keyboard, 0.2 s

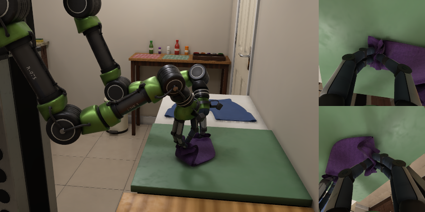R 94 447 937, -1 100 0, -80 -1 -59, 0, tips 0 -6 144, 12 8 146, -12 9 147. L 172 501 1130, 0 100 -2, 12 -2 -99, 2, tips 0 17 144, 12 -2 146, -12 -1 146. Base. Camera 647, 1 32 95, 100 -2 0

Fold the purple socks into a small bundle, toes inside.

R> d24 f6 w20 q2 L> x2
